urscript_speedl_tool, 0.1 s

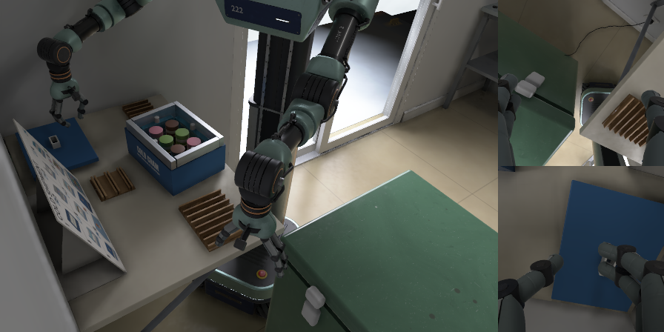R -526 807 1110, 1 100 0, -64 0 -77, 37, tips 0 -28 146, 12 26 147, -12 26 147. L 52 720 533, 0 100 0, -90 0 43, 126, tips 0 75 145, 12 -74 147, -12 -74 147. Base. Camera 1806, 4 66 75, 100 -7 0

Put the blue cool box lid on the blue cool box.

speedl(in_tool([-0.119, 0.123, 0.025, -0.01, -0.03, 0.83]), a=5) # right
rq_move(180) # right
set_thumb([0.000, 0.000, 0.000]) # right
set_index([0.000, 0.000, 0.000]) # right
set_middle([0.000, 0.000, 0.000]) # right
speedl(in_tool([0.000, 0.000, 0.000, 0.00, 0.00, 0.00]), a=5) # left
rq_move(0) # left
set_thumb([0.000, 0.000, 0.000]) # left
set_index([0.000, 0.000, 0.000]) # left
set_middle([0.000, 0.000, 0.000]) # left
set_base([0.000, 0.000, 0.00])
